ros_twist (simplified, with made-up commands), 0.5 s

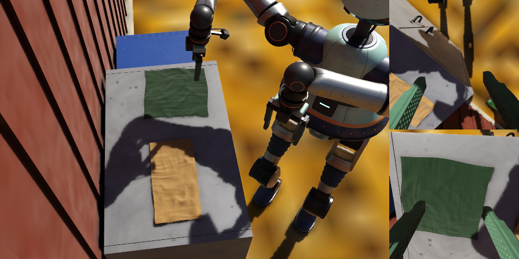R 266 -430 175, -1 -10 -99, 77 63 -7, 80. L 409 -41 273, 0 0 -100, 0 100 0, 80. Camera 1048 127 1178, -46 -33 -82, -58 81 0

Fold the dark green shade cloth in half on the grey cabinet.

right_twist: {linear: {x: -0.063, y: -0.009, z: -0.085}, angular: {x: 0.08, y: -0.06, z: -0.74}}
right_gripper: {position: 0.080}
left_twist: {linear: {x: 0.000, y: 0.000, z: 0.000}, angular: {x: 0.00, y: 0.00, z: 0.00}}
left_gripper: {position: 0.080}
